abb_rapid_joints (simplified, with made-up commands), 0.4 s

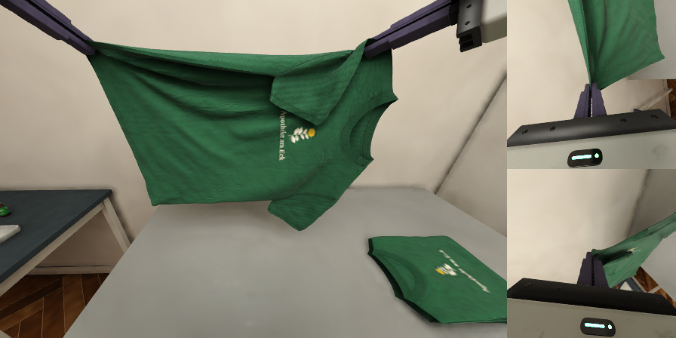R joints -33 125 69 80 128 -53 105, 589 -246 1460, 76 55 -34, -49 16 -85, 3. L joints 145 54 -96 79 -84 76 -72, 575 336 1462, 85 -13 -50, -49 11 -86, 4. Torso joints 396. Base. Head 0 27. Camera 163 0 1394, 89 0 -46, 0 -100 0
T_ROB_R: MoveAbsJ [-32.7,125.0,69.4,79.6,128.5,-52.6,105.3], v10, fine, tool0;
T_ROB_R: g_MoveTo 2.6;
T_ROB_L: MoveAbsJ [145.0,53.7,-96.4,78.8,-83.6,76.3,-72.5], v10, fine, tool0;
T_ROB_L: g_MoveTo 4.0;
Set_torso [395.8];
Set_base [0.0,0.0,0.0];
Set_head [0.0,27.0];

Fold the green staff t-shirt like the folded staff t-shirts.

T_ROB_R: MoveAbsJ [-22.6,108.4,67.0,104.7,119.2,-53.9,118.2], v300, fine, tool0;
T_ROB_R: g_MoveTo 0.4;
T_ROB_L: MoveAbsJ [150.9,68.8,-95.1,103.3,-83.8,81.7,-62.6], v300, fine, tool0;
T_ROB_L: g_MoveTo 2.3;
Set_head [0.0,27.1];
